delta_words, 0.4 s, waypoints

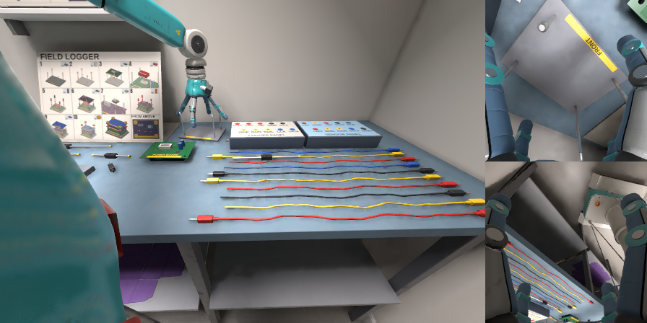R 495 70 -30, -15 98 11, -97 -13 -19, 126, tips 0 -73 123, 72 0 123, 0 72 123, -72 0 123. L -148 199 575, -1 100 0, -19 0 -98, 124, tips 0 69 123, 90 0 114, 0 -68 124, -90 0 114. Base. Head 46 34. Camera 268, 0 57 82, 100 0 0

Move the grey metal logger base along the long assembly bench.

R right 0 L left 1 down 60 near 1 tipaway 0 close 1t500499500i504500497m500501500r496500497 B500500500 E499500
